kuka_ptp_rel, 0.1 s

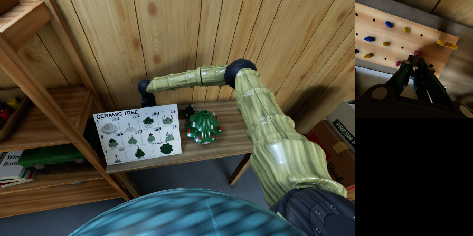R joints 84 27 70 80 88 67 -115, 832 -85 72, 1 0 -100, -17 -99 0, 11. Torso joints 744. Base. Head -19 49. Camera 124 -25 849, 62 -21 -76, -32 -95 0

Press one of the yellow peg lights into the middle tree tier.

PTP_REL {A1 1.23, A2 1.30, A3 0.18, A4 1.43, A5 0.66, A6 0.87, A7 2.34}
GRIP(0.0)
